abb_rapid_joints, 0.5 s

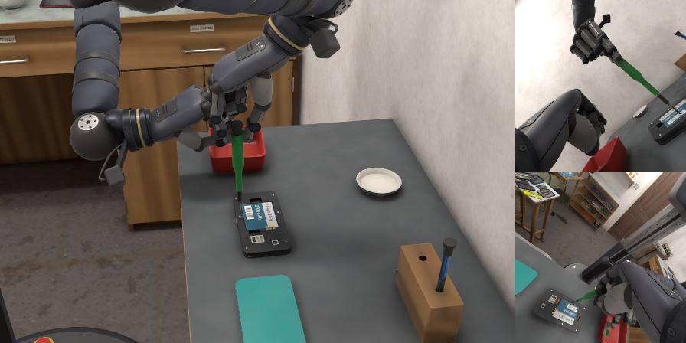R joints 74 18 -102 75 109 -95 -135, 428 -90 1028, -3 3 -100, -98 -19 3, 1, tips 16 37 124, 16 62 125, 7 45 63, -10 43 56, -22 42 51. L joints 13 10 -85 77 -82 -93 102, 419 22 961, 83 26 -49, -51 2 -86, 0, tips 21 -44 81, 17 -48 124, 6 -44 74, -10 -40 66, -23 -38 60. Torso joints 920. Base. Camera 509 -868 1489, -6 83 -56, 100 7 -1
T_ROB_R: MoveAbsJ [74.1,17.8,-101.8,75.4,108.8,-95.3,-134.5], vmax, fine, tool0;
T_ROB_R: g_MoveTo 1.0;
T_ROB_R: Set_thumb [15.6,37.2,124.1];
T_ROB_R: Set_index [16.1,61.7,125.0];
T_ROB_R: Set_middle [6.7,44.7,63.1];
T_ROB_R: Set_ring [-9.8,43.1,56.1];
T_ROB_R: Set_little [-21.8,41.5,50.9];
T_ROB_L: MoveAbsJ [12.8,10.3,-85.1,77.3,-81.7,-93.4,102.4], vmax, fine, tool0;
T_ROB_L: g_MoveTo 0.0;
T_ROB_L: Set_thumb [21.1,-44.0,80.6];
T_ROB_L: Set_index [17.2,-47.9,124.4];
T_ROB_L: Set_middle [6.1,-43.7,74.1];
T_ROB_L: Set_ring [-10.2,-40.4,66.4];
T_ROB_L: Set_little [-22.6,-38.3,60.1];
Set_torso [919.5];
Set_base [0.0,0.0,0.0];

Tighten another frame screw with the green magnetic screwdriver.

T_ROB_R: MoveAbsJ [74.8,15.8,-103.8,75.3,106.8,-96.5,-138.9], vmax, fine, tool0;
T_ROB_R: g_MoveTo 0.0;
T_ROB_R: Set_thumb [16.8,55.0,117.2];
T_ROB_R: Set_index [18.6,43.6,118.4];
T_ROB_R: Set_middle [6.7,44.8,63.1];
T_ROB_R: Set_ring [-10.0,42.4,55.7];
T_ROB_R: Set_little [-21.2,40.8,51.5];
T_ROB_L: MoveAbsJ [12.8,10.3,-85.1,77.1,-81.7,-93.4,102.6], vmax, fine, tool0;
T_ROB_L: Set_thumb [21.1,-43.9,80.6];
T_ROB_L: Set_index [16.8,-47.8,125.0];
T_ROB_L: Set_middle [5.9,-43.9,74.8];
T_ROB_L: Set_ring [-9.9,-40.3,66.1];
T_ROB_L: Set_little [-22.6,-38.4,60.0];
Set_torso [920.4];
Set_base [0.2,-0.1,0.0];
